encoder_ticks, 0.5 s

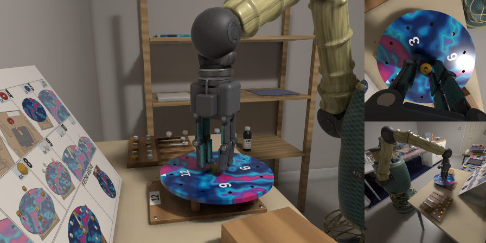R joints 155 -13 26 85 0 -67 164, 710 132 83, -1 -1 -100, -71 71 0, 31. Torso joints 246. Camera 889 598 284, -23 -94 -25, -97 24 -2
3808,1896,2344,3018,2044,1286,3914,31,246

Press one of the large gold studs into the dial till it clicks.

3824,1882,2319,3003,2079,1262,4007,27,247
